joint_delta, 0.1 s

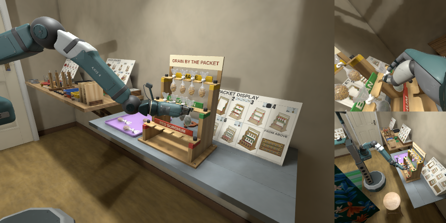R joints 59 60 79 -41 85, 510 -670 235, 92 -36 -17, -36 -93 -2, 8, tips 15 30 124, 16 63 126, 7 45 63. Torso joints 599. Base. Camera -121 -891 446, 84 43 -33, 46 -89 4

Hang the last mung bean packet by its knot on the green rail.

R497501500496501492t501509497i502489497m500500500 B500500500
